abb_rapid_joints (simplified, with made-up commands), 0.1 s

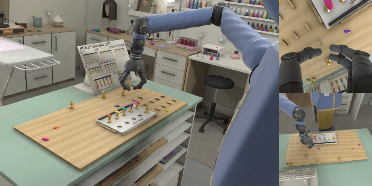R joints 118 53 -123 103 -74 14 91, 755 -403 885, 2 5 -100, 69 72 5, 19, tips 0 -22 158, 15 20 160, -15 20 160. Torso joints 571. Base. Camera 88 861 1443, 40 -83 -37, -88 -47 9
MoveAbsJ [117.7,53.0,-122.7,102.9,-73.6,14.4,91.0], v10, fine, tool0;
g_MoveTo 19.2;
Set_thumb [0.0,-21.6,158.3];
Set_index [15.2,19.9,160.0];
Set_middle [-15.2,20.2,160.4];
Set_torso [570.9];
Set_base [0.0,0.0,0.0];

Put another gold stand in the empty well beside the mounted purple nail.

MoveAbsJ [116.5,50.5,-123.9,94.3,-72.7,15.7,85.2], v400, fine, tool0;
g_MoveTo 19.1;
Set_thumb [0.0,-21.8,158.4];
Set_index [15.2,20.0,159.9];
Set_middle [-15.2,20.5,160.5];
Set_base [0.1,-0.1,0.0];
